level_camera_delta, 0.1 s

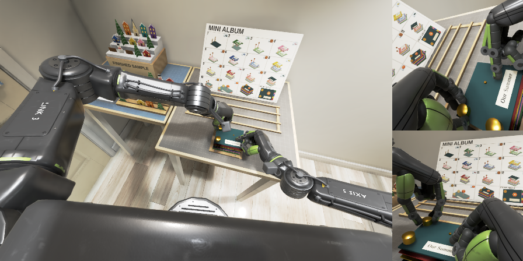R 164 484 274, -61 66 44, 25 -37 90, 0, tips 21 44 80, 17 49 125, 6 44 74, -10 40 66, -22 39 60. L 96 474 332, -1 100 0, -81 -1 -58, 16, tips 15 -31 124, 24 -63 126, 7 -61 125, -10 -40 66, -21 -39 59. Base. Head 5 57. Camera 548, 0 83 55, 100 0 0

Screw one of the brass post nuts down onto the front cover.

R500503500499500500500t500500500i499497499m500500500r500500500l500500500 L501500502500534499485t500496499i499503499m500500500r500500500l500500499 B500500500
